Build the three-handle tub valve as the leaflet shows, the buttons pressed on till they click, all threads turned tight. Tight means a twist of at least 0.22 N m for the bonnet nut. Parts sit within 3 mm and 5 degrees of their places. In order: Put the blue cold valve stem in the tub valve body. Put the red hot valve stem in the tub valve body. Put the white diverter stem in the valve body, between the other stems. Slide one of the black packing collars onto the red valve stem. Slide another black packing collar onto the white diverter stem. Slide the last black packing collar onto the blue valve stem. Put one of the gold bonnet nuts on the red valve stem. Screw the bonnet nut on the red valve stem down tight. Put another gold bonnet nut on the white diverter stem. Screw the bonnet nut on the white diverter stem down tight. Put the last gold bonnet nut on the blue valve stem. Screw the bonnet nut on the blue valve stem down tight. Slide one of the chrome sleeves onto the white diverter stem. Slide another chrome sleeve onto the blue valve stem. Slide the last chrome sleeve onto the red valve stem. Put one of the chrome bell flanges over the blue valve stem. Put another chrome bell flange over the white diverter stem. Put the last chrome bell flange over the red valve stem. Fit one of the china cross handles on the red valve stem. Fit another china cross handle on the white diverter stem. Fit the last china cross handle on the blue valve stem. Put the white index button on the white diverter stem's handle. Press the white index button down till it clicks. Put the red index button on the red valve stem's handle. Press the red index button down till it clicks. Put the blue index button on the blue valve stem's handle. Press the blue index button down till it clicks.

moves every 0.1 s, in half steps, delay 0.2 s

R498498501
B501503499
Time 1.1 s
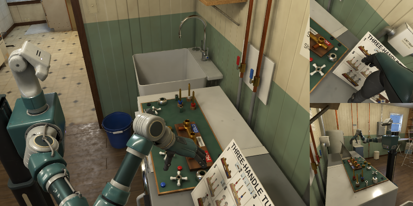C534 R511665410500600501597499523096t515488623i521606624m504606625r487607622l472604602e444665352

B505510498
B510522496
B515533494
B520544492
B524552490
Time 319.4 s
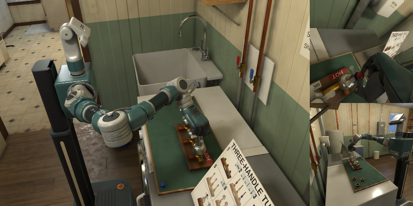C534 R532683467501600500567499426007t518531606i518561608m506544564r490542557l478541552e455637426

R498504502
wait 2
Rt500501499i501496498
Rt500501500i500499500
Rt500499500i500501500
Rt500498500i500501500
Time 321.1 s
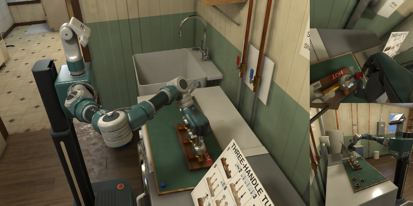C534 R532682467501600500567499426013t517527606i517566608m506544571r490541561l478540555e455637426

Ri501495500m500500501e500490502
Rt500503500i500495500
R498500502i500495500
R498502502t500501500i501495500
R498504502t500502500i501495500
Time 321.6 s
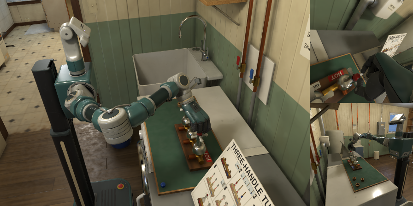C534 R532679467500600499567499426005t518532606i518560608m506543574r490540566l479539559e456635427

R498504502t500504500i501495500
R498504502t500504500i500495500
R497506504t500504500i500496500
R497508504t500503500
R498510502t500503500
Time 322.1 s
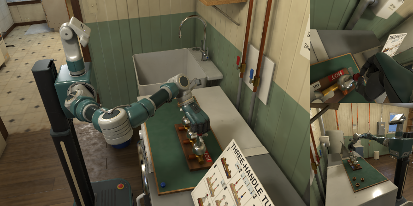C534 R532680467500600499567499426000t518536606i519553608m506543574r490540566l479539559e456635427

R498514502t500504500
R496520501t500504500
R496526501t500504500
R498532500t500501499i500498499
R498538500t501507496i501493497m500500498r500501498l500500498
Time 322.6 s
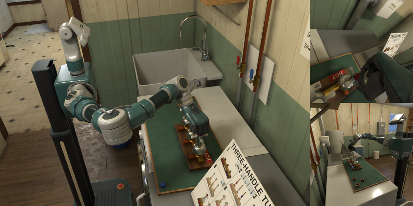C534 R532681468502600500567499426000t517540606i519552607m507543574r490540566l479539559e456636427

Rt502512493i502488494m500500497r500500497l501500497
Rt502514493i502487494m500500497
Rm500500497r500500497l501501497
R498534502t502513494m500500497r500500497
Rm500500497l500500498
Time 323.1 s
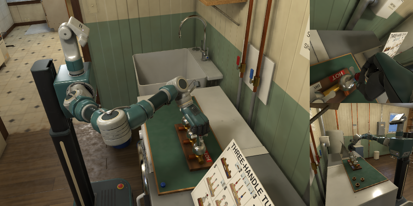C534 R532682467503600500567498426000t518541603i520551604m507543571r490540563l479539557e456637427

R498524502t502511496i501490496
R498504502t500501500i499501500m500500502r500500502l501500501
R498478502499498504500t500488503i498513503m500500505r500501504l500500504
R498448502t499484503i497518503m500500506r500500504
R479434491500496500500t500486503m500500502r500500503l500500504
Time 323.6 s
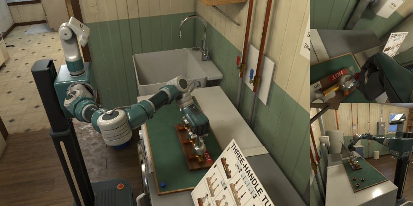C534 R532682467501600500567499426000t517541604i520552605m507543570r490540562l479539555e456637427

R450450470500494500500t500492501m500500501r500500502l500500502
R433490451500494500500t500497500
R430534443500494500500
R435566448500494502500
R438580454500494502500
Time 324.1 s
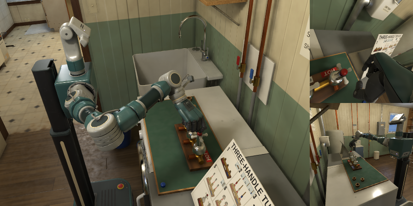C534 R523673460501600500570499428017t517524607i517569608m507543574r490540566l478539560e448637422

R440582456500494500500
R440582456500494500500
R440582454500494500500
R440582454500494500500
R440578454500494500500e406552490
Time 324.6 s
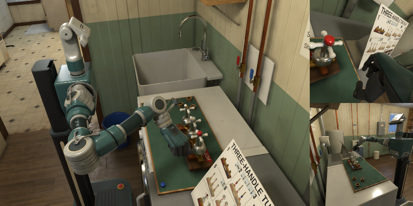C534 R509693448500600500574500432017t517524607i517569608m507543574r490540566l478539560e428651411

R440570454500494500500e402552493
R448554460500494500500
R455538465
R467520477498498500500
R483508489
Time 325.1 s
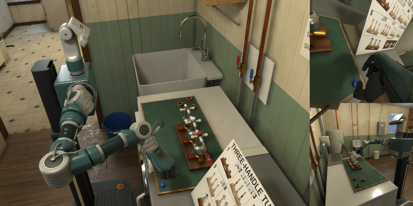C534 R495710436500600500577500436017t517524607i517569608m507543574r490540566l478539560e406663408

hold
hold
hold
hold
hold
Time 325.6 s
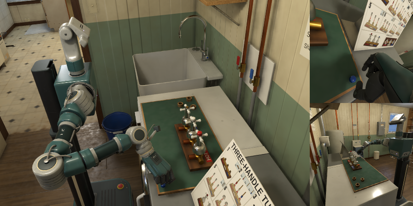C534 R492712434500600499577499437017t517524607i517569608m507543574r490540566l478539560e399665409

R500498502
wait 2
R499518504502500500500
R499536506
R499546504
R499542504e500506500
R497534504e498504500
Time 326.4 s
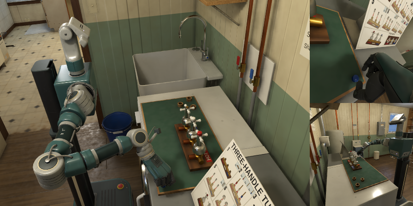C534 R493717434500600500577500437017t517524607i517569608m507543574r490540566l478539560e400665409

R498522502500500498500
R498512502
hold
hold
Rt500503500i500497500
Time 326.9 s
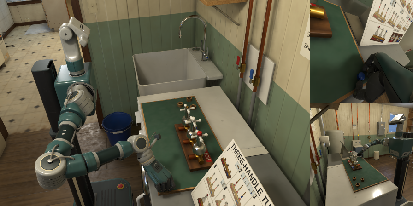C534 R492724434501600500577500437017t517524607i517569608m507543574r490540566l478539560e400665409

Rt500505500i500495500
hold
Ri501495500
Ri501495500
Rt501502500i501495500
Ri500499500
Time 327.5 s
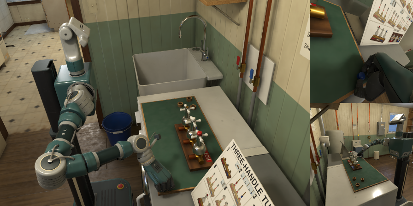C534 R493724435501600500577500437010t517529607i518564608m507543574r490540566l478539560e400665409

Rt500501499i500499499r500500499
R500498502t500502498i500497498m500500497r500500497l501500497
R500492502
R500484502t500503498i501495498m500500497r500500497
R499480506t500503499m500500497r500500497l500500498
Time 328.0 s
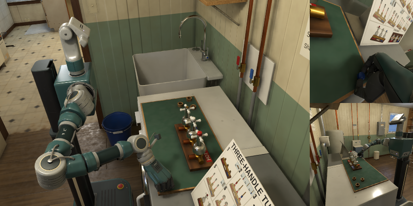C534 R493724435501600500577500437008t518530606i518562608m507543573r490540565l479539559e400665409

R502478512500498500500m500500497l500500498
R508476526m500500497r500500497l500500498
R514474539500498500500m500500497r500500497l500501498
R520468556500498500500
R526458569
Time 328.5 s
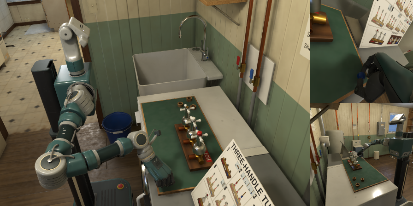C534 R493719437501600500578500437006t518531606i518561608m507543568r490540561l479540555e402664409

R530446581500498500500m500501498r500501499l500501498
R533438590
R534434592500498500500
R534434592500498500500r499501499
R532434592500496500500e595438537
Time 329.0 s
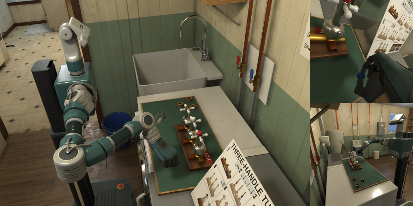C534 R500708454501600501579500438007t518531606i518561608m507544565r490541558l478541552e421656409

R532434592
R532434592
R532438594500498502500
R534440596
R536444597500498500500
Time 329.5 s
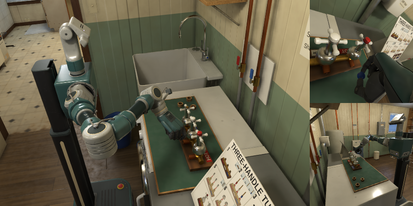C534 R509692477501600500580499440007t518531606i518561608m507544564r490542557l478541552e446641420

R537450601500498498500e567448577
R537460601e562452582
R535472601500498500500
R532486594500498500500
R527500577
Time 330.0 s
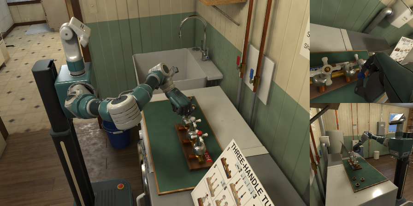C534 R518679501501600500581499441007t518531606i518561608m507544564r490542557l478541552e465627439

R519508558500498498500
R510508530
hold
R498500502
hold
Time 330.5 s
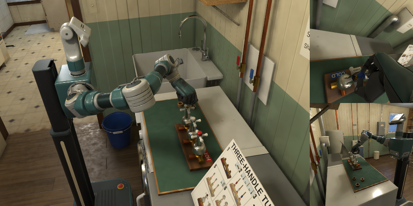C534 R524679518501600500582500443007t518531606i518561608m507544564r490542557l478541552e475624454

hold
hold
R498510500
R496520497
R496524497
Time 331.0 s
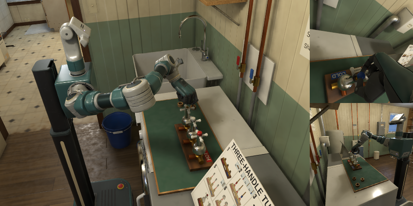C534 R524679518501600500582499443007t518531606i518561608m507544564r490542557l478541552e475624454

R498516500
R498512502
R497510504
R497510504t499501499i501494498r500501500
R498508502
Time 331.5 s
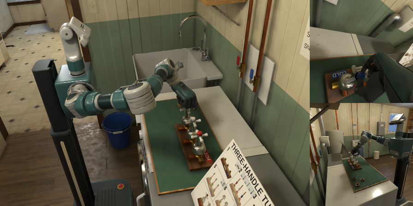C534 R524683518501600500582499443006t518531606i518561608m507544564r490542557l478541552e475626454

hold
R498502500
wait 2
Ri500497499
Rt500501500i500499500
Rt500499500i500501500
Rt500498500i500502500
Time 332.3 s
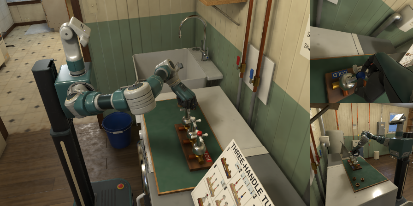C534 R524684518501600500582499443007t518531606i518561608m507544564r490542557l478541552e476627454

Rt500497500i500503500
Rt500496500i500503500
R498500502i500503500
hold
R497492504t499501500i499502500m500499504r500498503l500500502
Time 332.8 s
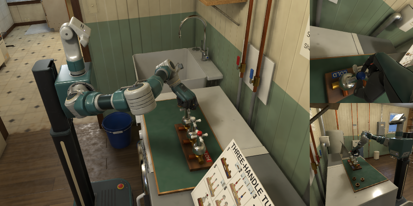C534 R525685518501600500582500442013t518527606i518565608m507544564r490542557l478541552e475627454

R497480504m500500506r500498504l500500503
R497472504t500501500m500500506r500499503l500499504
R495470503m500500506r500500502l501498505
R498474502t501505500i501495500r500500505l501498505
R498484502t500505500
Ri501495500
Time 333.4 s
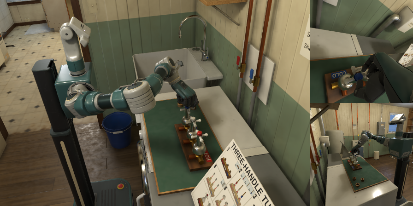C534 R524681518501600500582500443013t517527606i517567608m507544571r490541561l478540556e475625454

R498500502i501495500
R498502502t500501500i500495500
R498504502t500501500i500495500
R498506502t500503500i500495500
R498504502t500504500i501495500
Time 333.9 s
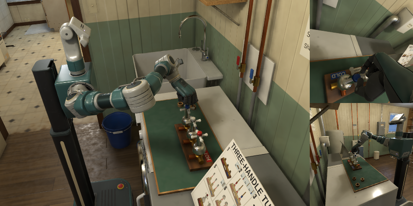C534 R524679518501600500582499443004t517532606i519559608m507544574r490541566l479539560e475625454

R498504502t500504500i501495499
R498506502t500503500
R498510502t500503500
R498514502t500503500i500499500
R498516502t500504500
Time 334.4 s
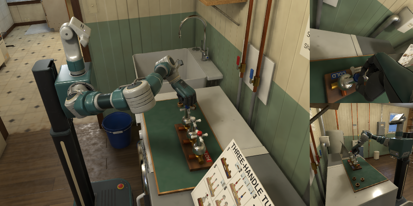C534 R524680518501600500582500443000t517537606i519552608m507544574r490541566l479539560e475625454

R496522501t500504500
R498528502
R498534500
R498536500
R498536500
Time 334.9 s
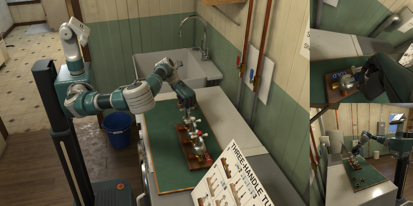C534 R524682518502600501582499443000t517540605i520552606m507544574r490541566l479539560e475626454

hold
hold
R498516500t501491503i498511503
R498494500t501484503i497519503e496488501
R498466498t500475502i496528502
R493438491t498472501i496527499
